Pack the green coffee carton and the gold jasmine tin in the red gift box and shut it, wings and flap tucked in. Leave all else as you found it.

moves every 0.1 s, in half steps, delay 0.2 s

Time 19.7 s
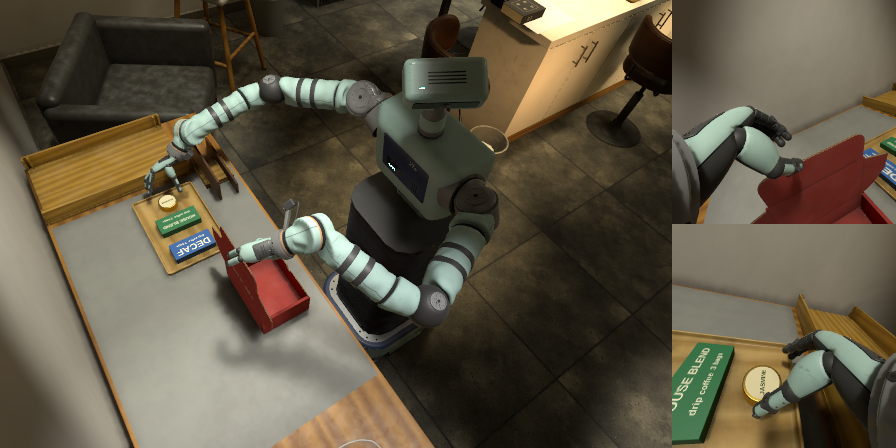C554 R392788479509587451402500483078t513494605i518585606m503585605e473733543 L469726386458583535581517557029t513481605i518440605m504440605e572718357

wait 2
L503496500
hold
R505506494
R508526486500502500500
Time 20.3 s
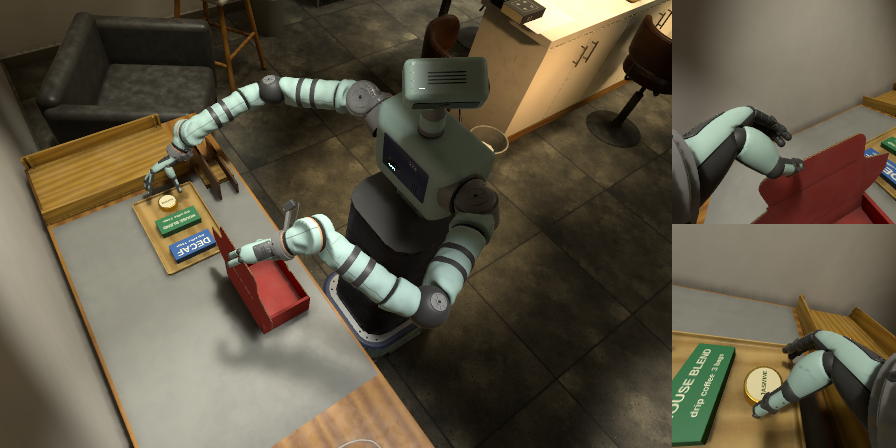C554 R392788479509587451402500483078t513494605i518585606m503585605e472733543 L469726386458583535581517557029t513481605i518440605m504440605e572718357

R508536483
R505536486
R504524493
R504508498
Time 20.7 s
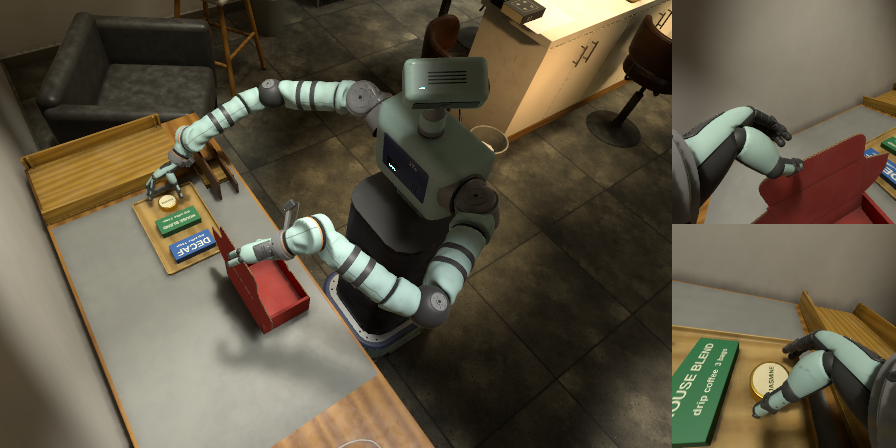C554 R393793477509587451401500483078t513494605i518585606m503585605e472736541 L469726386458583535581517557029t513481605i518440605m504440605e572718357

hold
hold
hold
R503496500t500504500i500497500m500494500
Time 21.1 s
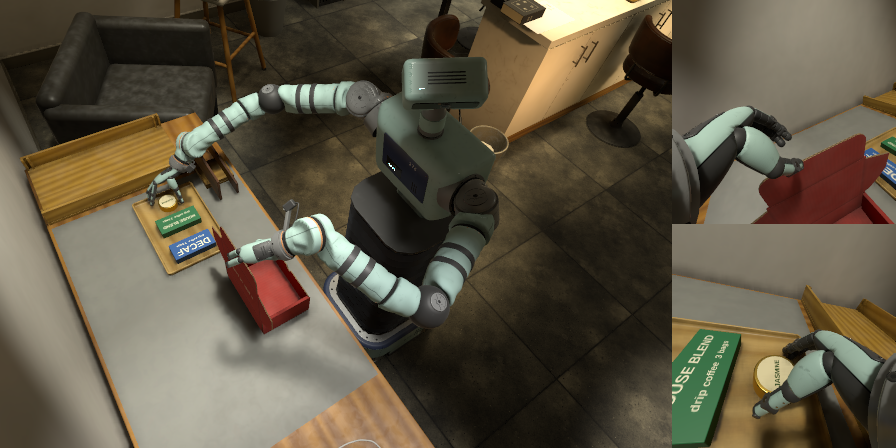C554 R393797476509587451401500483078t513494605i518585606m503585605e473739539 L469726386458583535581517557029t513481605i518440605m504440605e572718357

R503498500t500510500i500492500m500489500
Rt500510499i500492499m500488500
Rt500509499m500488500
Rt500510500i500494499m500489500
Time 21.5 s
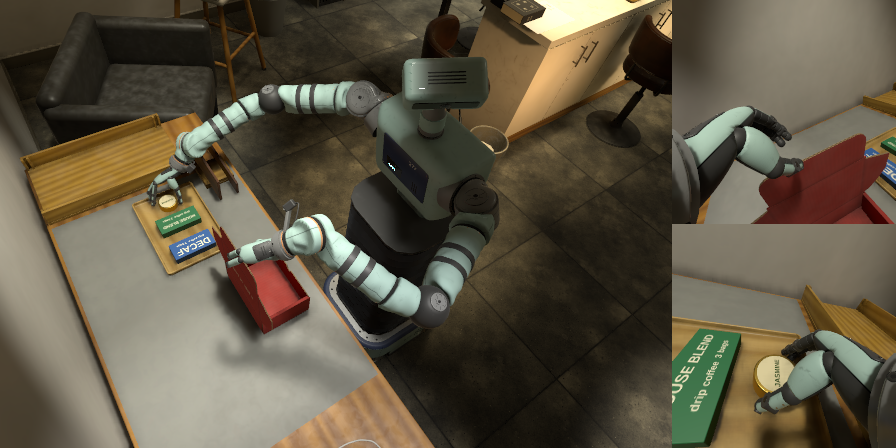C554 R393798476509587451401500483065t513501605i518579607m503577605e473739539 L469726386458583535581517557029t513481605i518440605m504440605e572718357

R504492501t500506500i500489500m500495500
R507472501500498500500t500506500i500497500m500499499
R511448500500496500500t500514499i500496500m500497499
R521438495500494500500t501522498i500492500m500494499
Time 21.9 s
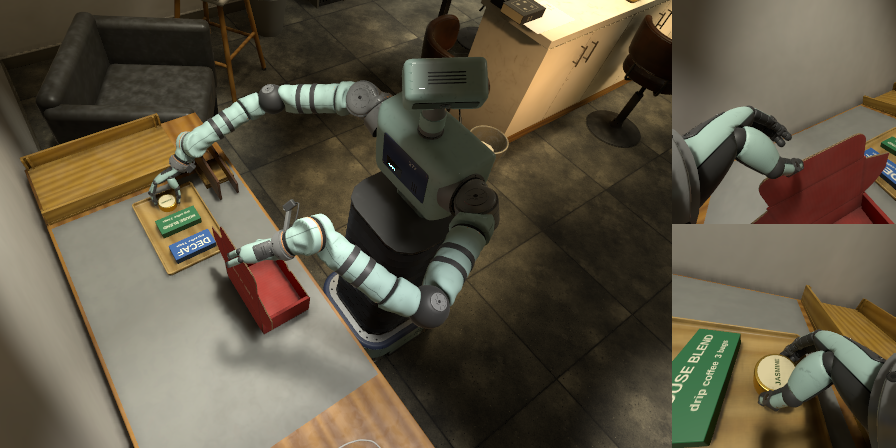C554 R393797476509587451401500483053t513506605i518571605m503570606e473739539 L469726386458583535581517557029t513481605i518440605m504440605e572718357

R536440485500490500500t501522497i500489500m500492499
R557454469500484500500t501522497i500487499m500490498
R575468455500480500500t501521497i499486499e502474518
R585478448500478500500e502478513
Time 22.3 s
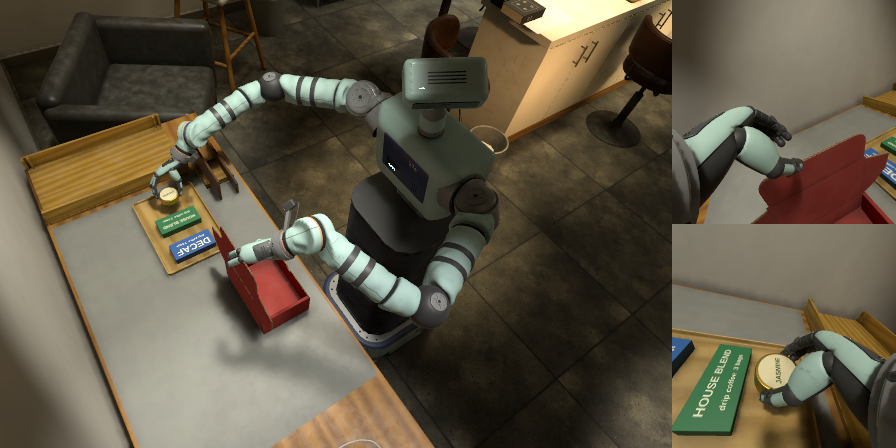C554 R398785474511587451403500477051t513509605i518572606m503572605e473732545 L469726386458583535581517557029t513481605i518440605m504440605e573718357

R587480445500478500500e502486507
R587482445499478499500e500492503
R589482446499478499500
R587482445499476499500
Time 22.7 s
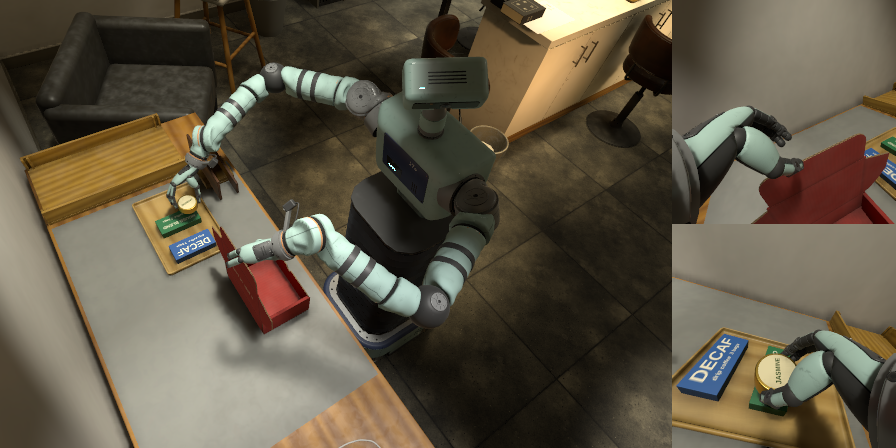C554 R416781462518587454407500462051t513509605i517572606m503571605e474726549 L469726386458583535581517557029t513481605i518440605m504440605e572718357

R587482445500476500500
R587482445501478499500
R586482446500478497500
R586482446499478499500
